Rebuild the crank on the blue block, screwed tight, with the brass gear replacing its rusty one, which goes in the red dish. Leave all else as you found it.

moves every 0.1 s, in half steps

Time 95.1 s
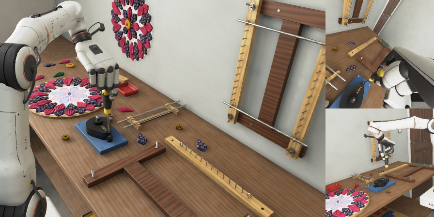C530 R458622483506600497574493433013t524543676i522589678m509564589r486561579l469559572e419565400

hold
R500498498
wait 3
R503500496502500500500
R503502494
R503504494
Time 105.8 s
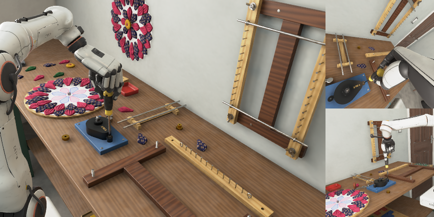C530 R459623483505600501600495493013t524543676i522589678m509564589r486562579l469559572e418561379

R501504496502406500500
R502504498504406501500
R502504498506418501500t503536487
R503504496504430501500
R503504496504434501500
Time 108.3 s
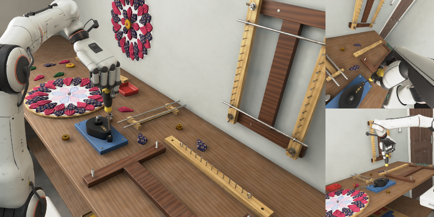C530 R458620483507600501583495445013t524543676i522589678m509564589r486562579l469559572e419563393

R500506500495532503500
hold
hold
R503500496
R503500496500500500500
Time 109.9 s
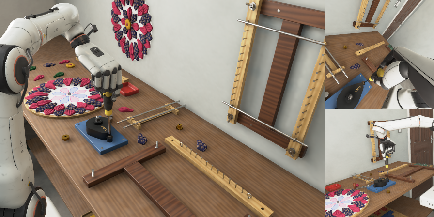C530 R459623483505600500590495457013t524543676i522589678m509564589r486562579l469559572e419562392

R500504498502412500500
R500504498502406500500
R500504498504404501500
R502506498504404501500
R502504498504414501500
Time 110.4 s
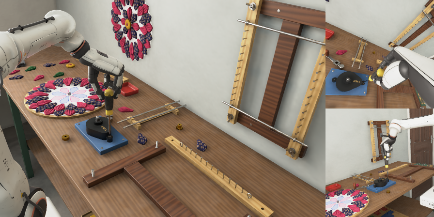C530 R459623484503600503591496542013t524543676i522589678m509564589r486562579l469559572e417562363

R501506496504428501500
R501506496504434501500
R502504498504450501500
R504504499504474501500
hold
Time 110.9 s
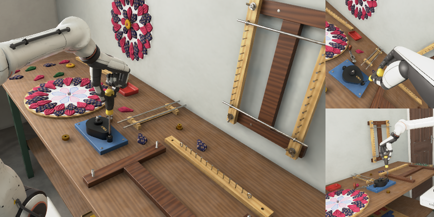C530 R459624484501600505564496576013t524543676i522589678m509564589r486562579l469559572e412564353

R500504498502498500500
hold
hold
R500498498500506500500
R500492498500512500500
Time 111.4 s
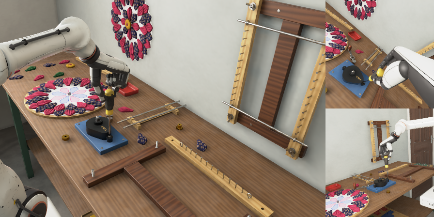C530 R459623484501600505566495575013t524543676i522589678m509564589r486562579l469559572e411564352

R500486498500512500500
R500484498500512500500
R500486498500518500500
R498490500498530500500
R498490498498556500500
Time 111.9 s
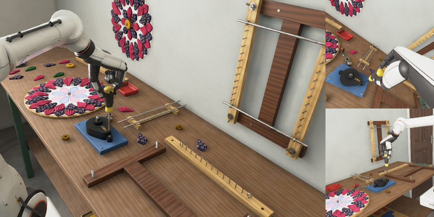C530 R459620483502600505581496559013t524543676i522589678m509564589r486562579l469559572e414563354

R498490498498578500500
R498494500498588500500
R498502502496588499500
R498506500496588501500
R498506500496590501500
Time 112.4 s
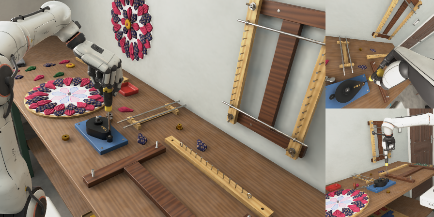C530 R458619483505600504598496481013t524543676i522589678m509564589r486562579l469559572e418561375

R498508500496588501500
R498510500496582501500
R500508500496558501500
R502504498496530501500
R503502496498512502500
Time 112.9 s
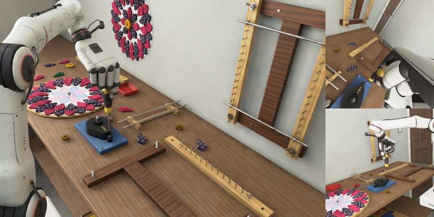C530 R458621483506600500574495433013t524543676i522589678m509564589r486562579l469559572e419564398

R500500498
R500498498498500502500
R500498498
hold
hold
R501500496
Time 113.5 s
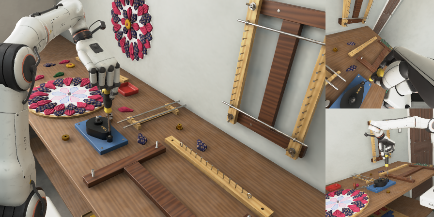C530 R458621483505600499574495433013t524543676i522589678m509564589r486562579l469559572e420564399

R501502496
R500504498
R500506498
R500508498
R501510496502496500500
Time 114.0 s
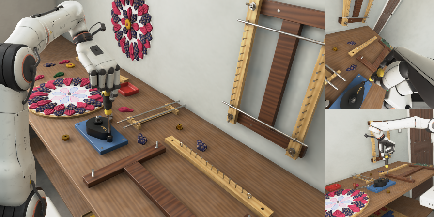C530 R458623483505600499574495433013t524543676i522589678m509564589r486562579l469559572e420564399

R501506496502470500500
R501502496500438500500
R500504498500420500500
R500504498502412500500
R500504498504404501500
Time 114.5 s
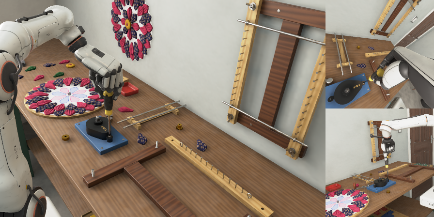C530 R459623483505600501600496492013t524543676i522589678m509564589r486562579l469559572e418561380

R500504498504404501500
R500504498504406501500
R502504498504416501500
R503506496504428501500
R503506496504436501500
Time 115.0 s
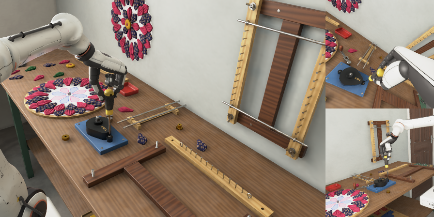C530 R459623484501600503576497565013t524543676i522589678m509564589r486562579l469559572e414563356

R502504498504452501500
R502504498504476501500
hold
hold
hold
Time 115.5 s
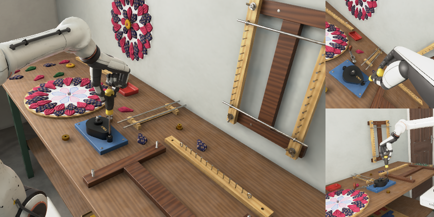C530 R459624484501600505564496576013t524543676i522589678m509564589r486562579l469559572e411564353

R500498498500506500500
R500492498500510500500
R500486498500510500500
R500482498500512500500
R500486500500520500500
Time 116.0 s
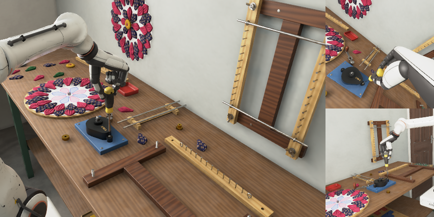C530 R459621483501600506572496569013t524543676i522589678m509564589r486562579l469559572e412564353

R498490500500532500500
R498492498498554500500
R498490498498576500500
R498494500498586500500
R498500500496590499500
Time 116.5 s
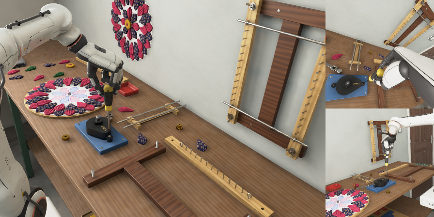C530 R459619483504600505599495514013t524543676i522589678m509564589r486562579l469559572e417562364

R498506500496590499500
R498508500496588501500
R498508500496588501500
R500508500494582501500
R500506500495558503500
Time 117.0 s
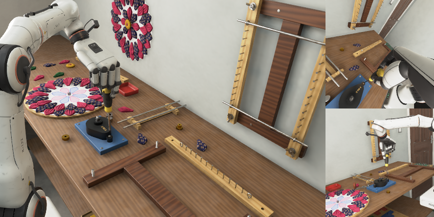C530 R458620483506600501579495439013t524543676i522589678m509564589r486562579l469559572e419563393

R500506500497528504500
R501502496498510502500
hold
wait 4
R501498496
hold
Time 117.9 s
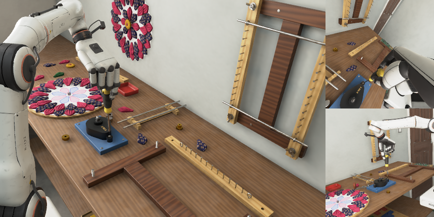C530 R458621483505600499574495433013t524543676i522589678m509564589r486562579l469559572e420564399

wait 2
R501500496
R501504496
R500506498
R500506498
R500506498
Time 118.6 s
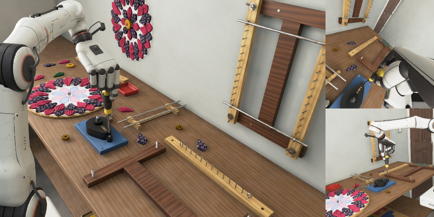C530 R458622483505600499574495433013t524543676i522589678m509564589r486562579l469559572e420564398

R502506498500494500500
R502506498500466500500
R501504496502434500500
R499504496502416500500
R500504498502408500500
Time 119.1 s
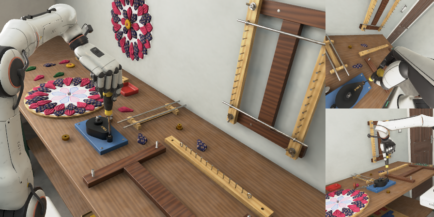C530 R459623483505600501595495469013t524543676i522589678m509564589r486562579l469559572e418561384

R500504498502404500500
R500504498504404501500
R500506498504408501500
R503506496504420501500
R503506496504430501500
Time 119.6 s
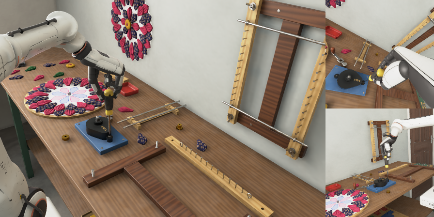C530 R459623483502600503586497551013t524543676i522589678m509564589r486562579l469559572e415563358

R502506498504436501500
R502504498504456501500
R502504498504480501500
hold
hold
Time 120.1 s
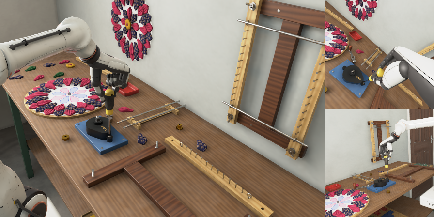C530 R459623483501600505564496577013t524543676i522589678m509564589r486562579l469559572e411564352

R500498498500506500500
R500492498500512500500
R500486498500512500500
R500484498500512500500
R498486498498518500500
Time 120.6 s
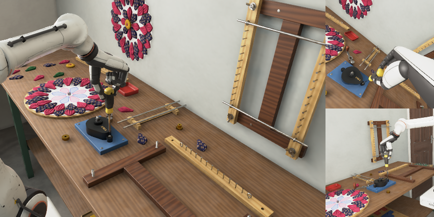C530 R459621483501600505571495571013t524543676i522589678m509564589r486562579l469559572e412564353

R498490500498530500500
R498490500498554500500
R498492498498578500500
R498496500498588500500
R498500500498590500500
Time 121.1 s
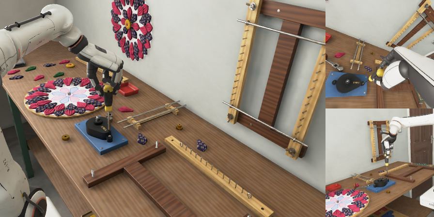C530 R458619483503600505598496521013t524543676i522589678m509564589r486562579l469559572e417561364

R498504500496588501500
R498508500496588501500
R500508500494586501500
R500508500496582501500
R500508500496558501500
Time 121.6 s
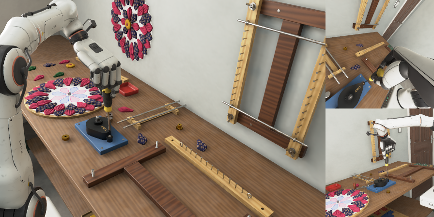C530 R458620483506600502583496444013t524543676i522589678m509564589r486562579l469559572e419563393

R500506498496530501500
R501502496498510502500
hold
hold
R500500498
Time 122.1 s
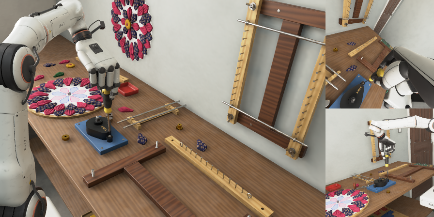C530 R458621483505600499575496433013t524543676i522589678m509564589r486562579l469559572e420564398

R500502498
R500506498
R501508496
R501508496
R502506498500496500500
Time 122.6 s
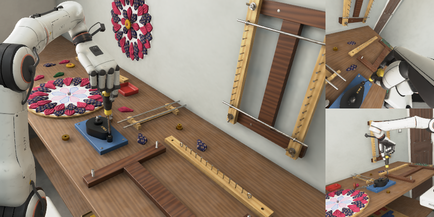C530 R458623483505600499575495434013t524543676i522589678m509564589r486562579l469559572e420564398

R502504498500466500500
R500504498500434500500
R499504496502416500500
R500504498502408500500
R500504498504404501500
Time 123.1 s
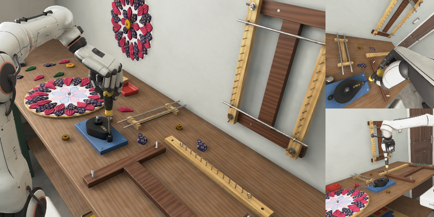C530 R459623483504600501600496496013t524543676i522589678m509564589r486562579l469559572e418561378

R500504498504404501500
R503504496504408501500
R502506498504418501500
R502506498504430501500
R502506498504438501500
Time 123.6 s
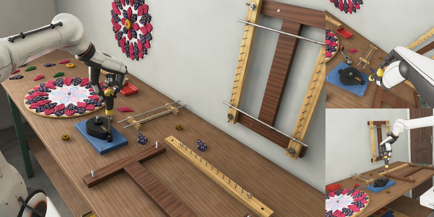C530 R459623483501600504575497567013t524543676i522589678m509564589r486562579l469559572e414563355

R502504498504456501500
R502504498504480501500
R500504498
hold
hold
